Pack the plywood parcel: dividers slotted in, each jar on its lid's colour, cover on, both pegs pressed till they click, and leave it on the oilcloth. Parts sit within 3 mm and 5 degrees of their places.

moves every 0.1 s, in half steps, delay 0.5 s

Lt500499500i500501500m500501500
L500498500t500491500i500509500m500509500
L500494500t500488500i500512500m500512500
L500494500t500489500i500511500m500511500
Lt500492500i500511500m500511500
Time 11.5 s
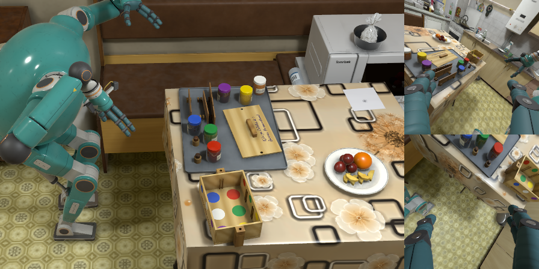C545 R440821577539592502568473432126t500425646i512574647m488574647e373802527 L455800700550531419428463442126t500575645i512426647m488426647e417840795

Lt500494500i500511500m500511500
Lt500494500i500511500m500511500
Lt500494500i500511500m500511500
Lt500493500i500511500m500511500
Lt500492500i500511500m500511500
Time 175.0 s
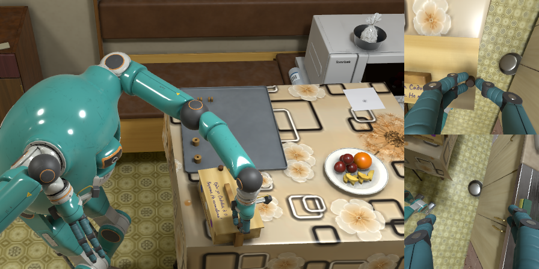C545 R440796445536592486535473411126t500425646i512574647m488574647e366783421 L544852499499600508521508403012t500515645i512486646m488485647e506791558

L498446501t500507500i500495500m500493500
L493418508t500513501i500488501m500487501
L486406518t500517501i500482500m500483501
L475408535t500521501i500478500m500480501
L464420551t500515500m500485500
L466442547
L473464534e516474546
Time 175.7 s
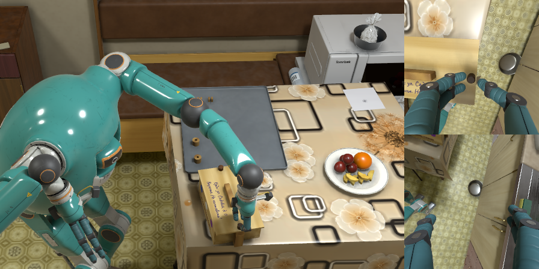C545 R440796445536592486535473411126t500425646i512574647m488574647e366783421 L544844499499600508521508403025t500522645i512481646m488479646e507786560

L485484517
L497494505
hold
hold
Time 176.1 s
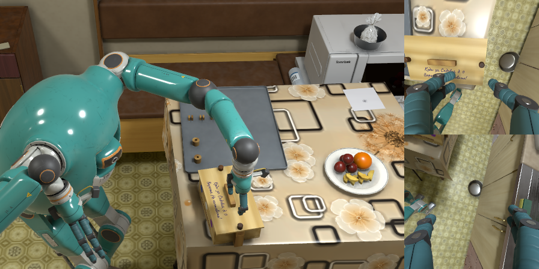C545 R440796445536592486535473411126t500425646i512574647m488574647e366783421 L538825507499600507521507402066t500542646i512459647m488459647e514777574

hold
hold
hold
hold
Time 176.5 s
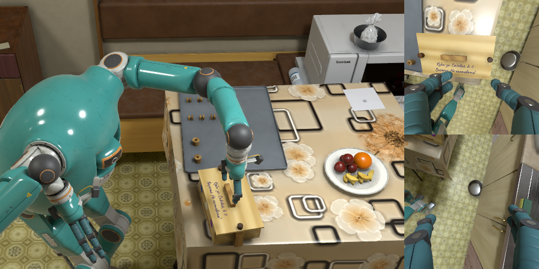C545 R440796445536592486535473411126t500425646i512574647m488574647e366784421 L535822511499600508521508403069t500544645i512458647m488457647e515775577

hold
hold
hold
hold
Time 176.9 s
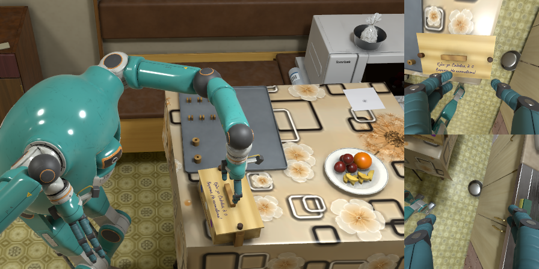C545 R440796445536592486535473411126t500425646i512574647m488574647e366784421 L535822511499600508521508403070t500544645i512458647m488457647e515775577

hold
hold
hold
hold
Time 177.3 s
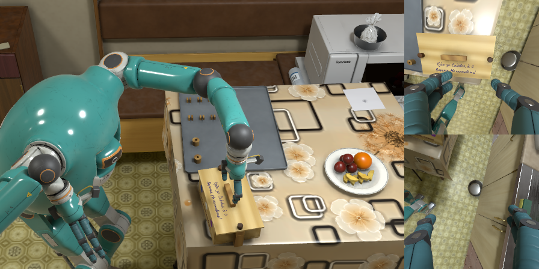C545 R440796445536592486535473411126t500425646i512574647m488574647e366784421 L535822511499600508521508403070t500544645i512458647m488457647e515775577

done
